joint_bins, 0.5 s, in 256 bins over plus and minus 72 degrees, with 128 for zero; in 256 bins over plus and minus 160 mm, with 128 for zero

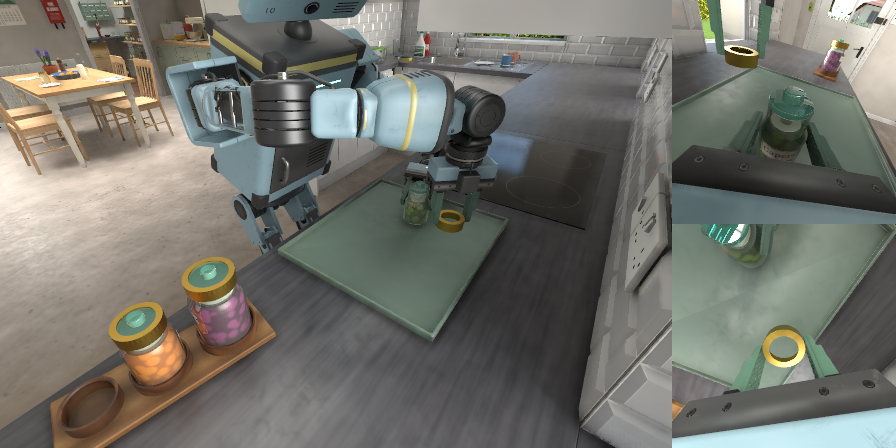R joints 120 18 -100 72 -78 85 -80, 575 -96 1019, -1 2 -100, 74 68 0, 54. L joints 70 42 -72 111 -82 20 -41, 460 -7 967, 22 -94 -26, -97 -23 0, 59. Torso joints 457. Base. Camera 742 -659 1381, -53 63 -57, 78 63 -2

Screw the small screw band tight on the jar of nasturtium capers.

133 125 134 148 130 132 115 103 128 128 128 128 128 128 128 113 128 128 128 128
